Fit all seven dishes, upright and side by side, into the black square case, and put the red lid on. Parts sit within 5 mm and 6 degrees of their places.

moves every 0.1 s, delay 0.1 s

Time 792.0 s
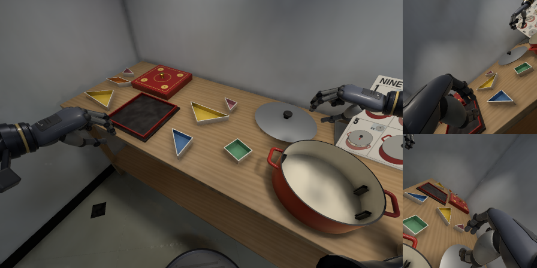C548 R590583349463587533436450558032t515522624i524567625m506570626r490540567l478539560e628585249 L434580323531587539445550433016t515468624i524438625m507438625r490460566l478461560e376605239

Rt500506500i500497500m500494500 L499500500 B500500532
Rt500504500 B500500541
R499499501t500501499i500498499m500499499l501500499 B500500549
R499500501t501508498i499496499m500496498r500501498l501500498 L499500499 B500500557
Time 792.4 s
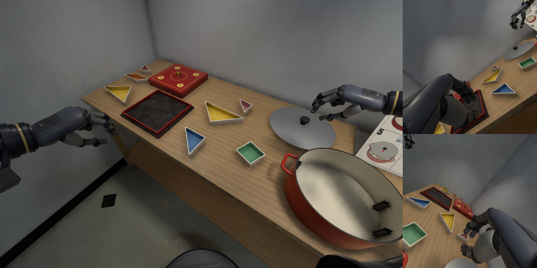C548 R590583349463587533436450558018t515529625i524562625m506563626r490540567l478539560e628585247 L434580323531587539445550433016t515468624i524438625m507438625r490460566l478461560e377605241

R499500500t500501500i500499500m500499500r500501499l501500500 B500500563
Rt500506499i499498500m500497500r500500499l500500499 B500500568
Rt501511497i499495499m500495499r500500497l500500498 B500500573
R499500500t500499501i500502501m500501501r500500501l500500501 L499500500 B500500576
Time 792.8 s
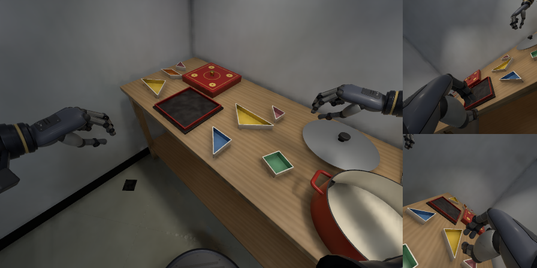C548 R590583350463587533436450558007t516537623i523558625m506559624r490540565l479539558e628584250 L433580323531587539445550433016t515468624i524438625m507438625r490460566l478461560e376605239

Ri501504501m500503501 B500500578
B500500578
L500500499500499500500 B500500577
B500500575
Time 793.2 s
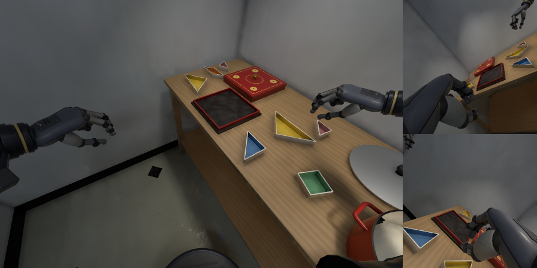C548 R589583350463587533436450558015t515532625i524562626m506562625r490540566l479539560e628584250 L433580323531587539446550433016t515468624i524438625m507438625r490460566l478461560e377605238

B500500572
B500500567
B500500560
L501500500 B500500553
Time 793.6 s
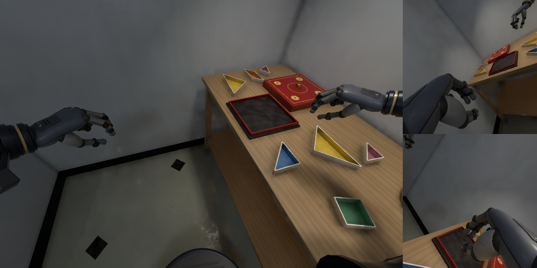C548 R589583350463587533436450558015t515532625i524562626m506562625r490540566l479539560e628584247 L433580323531587539446550432016t515468624i524438625m507438625r490460566l478461560e377605241

B500500546
R501500499 B500500538
B500500528
R501500499 L501499501 B500500518
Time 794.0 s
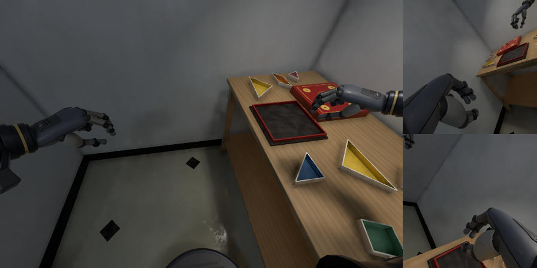C548 R590583349463587533436450558015t515532625i524562626m506562625r490540566l479539560e628584250 L434580323531587539446550432016t515468624i524438625m507438625r490460566l478461560e377605238

R502500499 L501499501500501500500
L501500500
hold
hold
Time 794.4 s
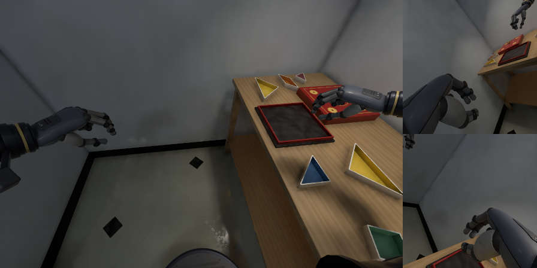C548 R590583349463587533436450558015t515532625i524562626m506562625r490540566l479539560e627585250 L434580323531587539445550433016t515468624i524438625m507438625r490460566l478461560e376605239

hold
hold
B503500501
B510500501
B518500502
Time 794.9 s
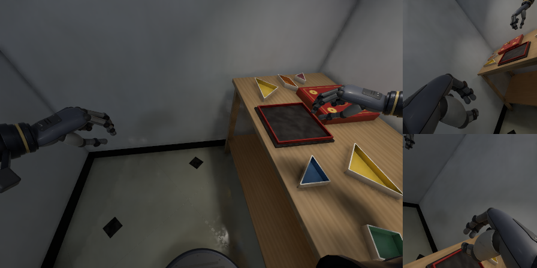C548 R590583349463587534436450558015t515532625i524562626m506562625r490540566l479539560e627585250 L434580323531587539445550433016t515468624i524438625m507438625r490460566l478461560e376605239

B526500503
B533500503
B540500504
B546500505
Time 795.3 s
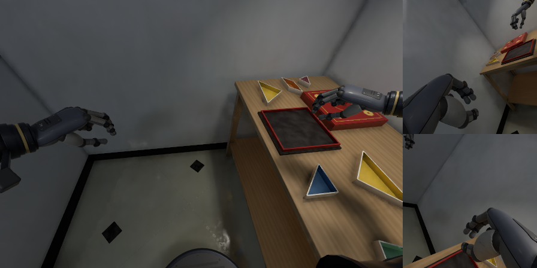C548 R590583349463587534436450558015t515532625i524562626m506562625r490540566l479539560e627585253 L434580323531587539445550433016t515468624i524438625m507438625r490460566l478461560e376605241

B552500505
B557500506
B562500507
B565501507
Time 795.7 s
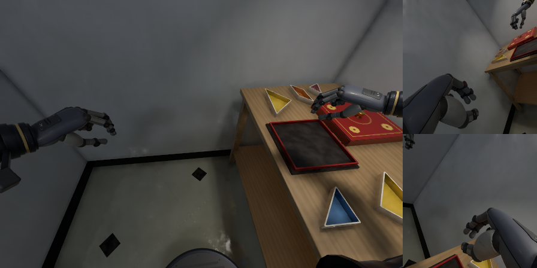C548 R590583349463586534436450558015t515532625i524562626m506562625r490540566l479539560e627585250 L434580323531587539445550433016t515468624i524438625m507438625r490460566l478461560e376605239

B567501506
B569500505
B569500505
B568501507
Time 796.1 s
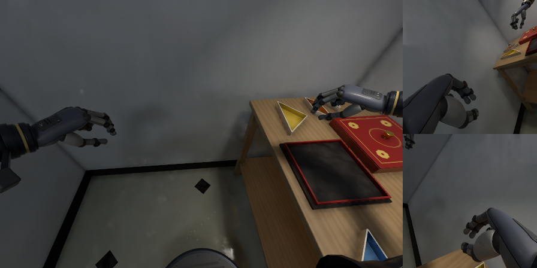C548 R590583349463587533436450558015t515532625i524562626m506562625r490540566l479539560e628585250 L434580323531587539445550433016t515468624i524438625m507438625r490460566l478461560e377605239

B567501507
B565500505
B562500505
B558500506
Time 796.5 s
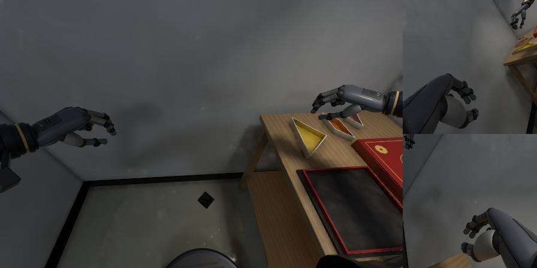C548 R590583349463587533436450558015t515532625i524562626m506562625r490540566l479539560e627585253 L434580323531587539445550433016t515468624i524438625m507438625r490460566l478461560e376605242

B552500506
B546500505
B541500504
B534500503
